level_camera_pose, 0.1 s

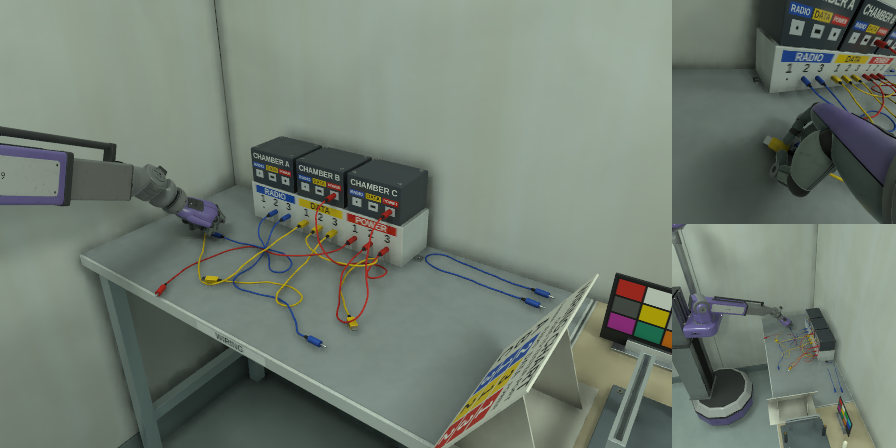R -348 653 1244, -10 91 40, 99 4 16, 0, tips 18 34 105, 19 59 104, 7 33 72, -8 28 67, -17 30 58. Base. Camera 1423, -1 46 89, 100 2 0
R413663561490591540599504516000t500500500i500500500m500500500r500500500l500500500 B500500500

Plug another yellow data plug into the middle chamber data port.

R413659561490591540599504516000t499503497i500497499m500500497r500500497l500501499
